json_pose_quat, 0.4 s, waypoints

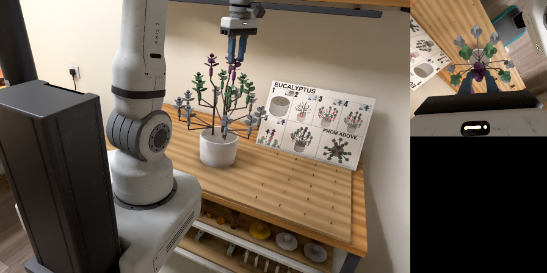R 482 -59 1275, 0 0 -100, -87 50 0, 29. Base. Camera -368 -353 1466, 80 36 -48, 44 -90 5
{"arm": {"position": [0.482, -0.059, 1.275], "rotation": [0.000, -0.501, 0.865, -0.001], "gripper": 0.029}, "base": [0.000, 0.000, 0.000]}

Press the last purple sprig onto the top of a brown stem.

{"arm": {"position": [0.469, -0.057, 1.336], "rotation": [0.001, -0.501, 0.865, -0.002], "gripper": 0.060}}
